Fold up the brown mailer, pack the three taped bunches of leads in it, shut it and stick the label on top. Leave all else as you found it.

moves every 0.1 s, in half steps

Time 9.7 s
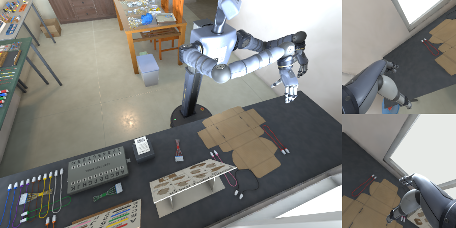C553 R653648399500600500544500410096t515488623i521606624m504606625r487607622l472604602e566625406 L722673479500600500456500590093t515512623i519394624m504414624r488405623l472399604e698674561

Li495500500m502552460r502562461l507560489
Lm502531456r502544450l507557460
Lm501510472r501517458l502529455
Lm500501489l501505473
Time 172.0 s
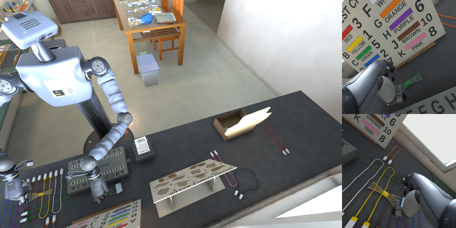C553 R313743287501600497532497405019t517523607i517571608m506544574r490540566l479539560e235678352 L409742288499600502461498592019t517477607i517429607m506457574r490460566l479461559e433697385

R533546510 L498550499
R518548506 L500550500
R506544501e513518501 L502548501
R500536500e509512501 L502538501
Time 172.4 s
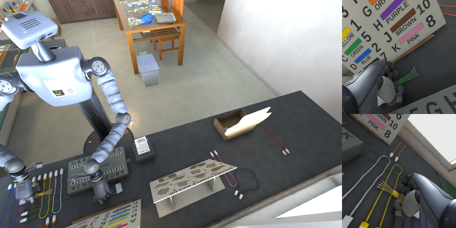C553 R316752288501600497531497405019t517523607i517571608m506544574r490540566l479539560e240685352 L409753288499600502461498592019t517477607i517429607m506457574r490460566l479461559e430700386

R500526500e506510501 L500524500
Re503506502 L499512502
R500504500
R500502500
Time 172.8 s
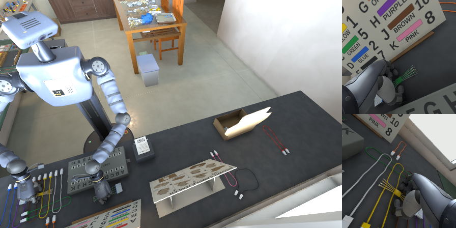C553 R316755288501600497531497405019t517523606i517571608m506544574r490540566l479539560e241686353 L409755288499600501461498592019t517477607i517429607m506457574r490460566l479461559e429700386

hold
Rt500504500i500496500 Lt500496500i500504501
Rt500505500i500495500 Lt500495500
Ri500495500 Li500505501
Ri501495500 Lt501497500i501505500
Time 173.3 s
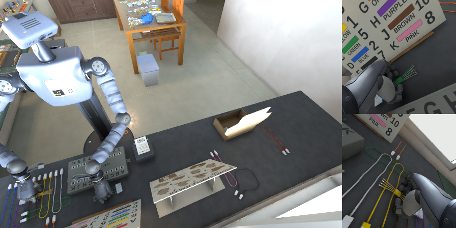C553 R316755288501600497531497405012t517527606i517566608m506544574r490540566l479539560e241686353 L409755288499600501461499592013t517473607i517434608m506457574r490460566l479461559e429700386

Ri501495500 Li501505500
Rt501502500i501495500 Lt501498500i501505500
Rt500503500i500495500 Lt500498500i500505500
Rt500504500i500495500 Lt500497500i500505500
